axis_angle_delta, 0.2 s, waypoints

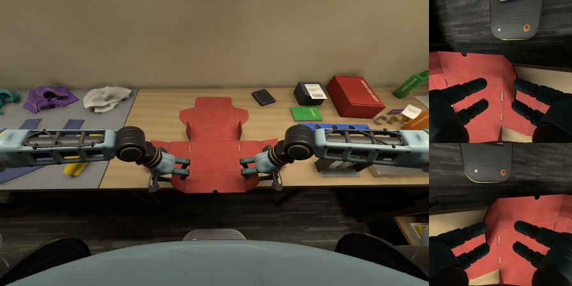R 334 -137 62, 0 35 -94, 0 94 35, 34, tips 19 -24 108, 19 27 111, -19 27 111, -19 -24 108. L 334 124 63, 0 -35 -94, 0 94 -35, 35, tips 19 25 109, 19 -26 110, -19 -26 110, -19 25 109. Base. Head -1 56. Camera 121 -1 587, 56 -1 -83, -1 -100 0

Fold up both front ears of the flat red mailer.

right position: -0.1 3.4 0.3; rotation: 1.00 -0.01 0.00 10.0; gripper: 3.6; thumb: 0.0 -0.1 0.1; index: 0.0 0.0 0.0; middle: 0.0 0.0 0.0; ring: 0.0 -0.1 0.1
left position: 0.0 -3.3 0.5; rotation: -1.00 -0.03 0.00 10.0; gripper: 3.6; thumb: 0.0 0.2 0.2; index: 0.0 0.0 0.0; middle: 0.0 0.0 0.0; ring: 0.0 0.2 0.2
